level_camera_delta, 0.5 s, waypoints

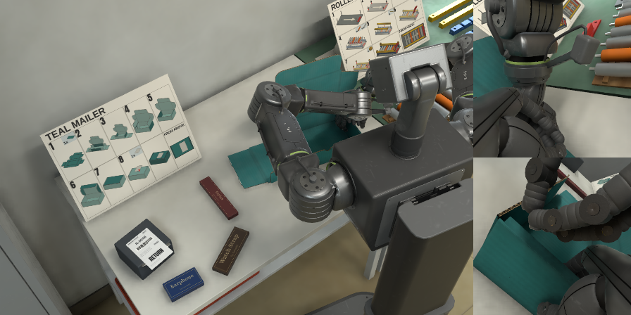R 303 1359 1268, 0 100 0, -94 0 -35, 3, tips 13 33 103, 17 48 105, 3 49 103, -10 49 102, -23 49 92. L 329 1282 1207, 16 99 -4, -1 -4 -100, 0, tips 13 -34 102, 17 -45 104, 4 -48 104, -11 -51 102, -24 -53 92. Base. Camera 1391, -4 76 65, 100 5 0

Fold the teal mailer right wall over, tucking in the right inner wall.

R500502500500500499497t503530483i499480490m501488493r500494497l500498500 L498507501500500500509t499506503i501496502m500498501r500500500l500500500 B500500500
